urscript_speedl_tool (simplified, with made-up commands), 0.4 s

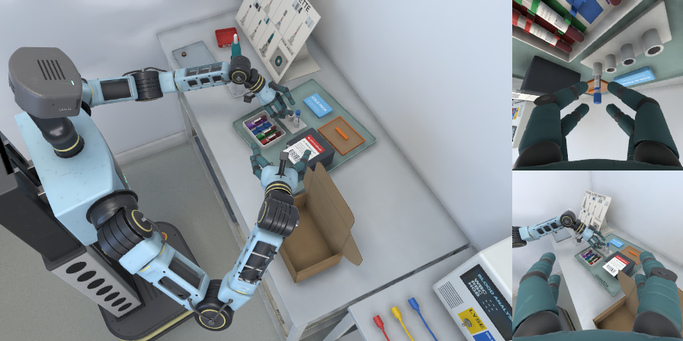R 58 845 543, 7 39 92, 99 6 -11, 112, tips 19 -66 131, 19 66 131, -19 66 131, -19 -66 131. L 102 1075 885, 70 71 -12, 17 0 99, 25, tips 19 21 131, 19 -21 131, -19 -21 131, -19 21 131. Base. Camera 1174, 0 86 51, 100 0 0

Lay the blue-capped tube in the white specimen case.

right: speedl(in_tool([0.000, 0.000, 0.000, 0.00, 0.00, 0.00]), a=5)
right: rq_move(0)
right: set_thumb([0.000, 0.000, 0.000])
right: set_index([0.000, 0.000, 0.000])
right: set_middle([0.000, 0.000, 0.000])
right: set_ring([0.000, 0.000, 0.000])
left: speedl(in_tool([-0.002, -0.001, 0.053, -0.01, 0.01, -0.02]), a=5)
left: rq_move(197)
left: set_thumb([0.000, 0.000, 0.000])
left: set_index([0.000, 0.000, 0.000])
left: set_middle([0.000, 0.000, 0.000])
left: set_ring([0.000, 0.000, 0.000])
set_base([0.000, 0.000, 0.000])
